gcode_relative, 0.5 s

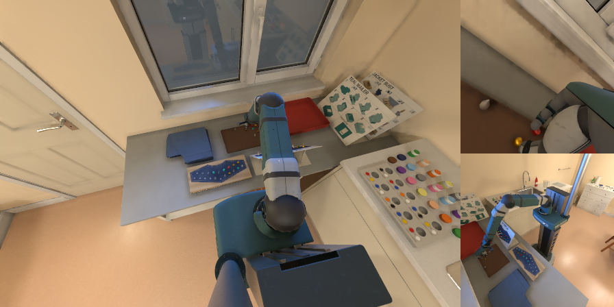R 718 -95 57, -1 0 -100, 99 -17 -1, 10, tips 15 29 125, 15 65 126, 6 43 74. Base. Camera 7 160 934, 50 -9 -86, -19 -98 0

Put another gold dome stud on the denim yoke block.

G91 G1 X2.3 Y-1.5 Z-8.6 A0.0 B0.0 C-0.2 S9.9
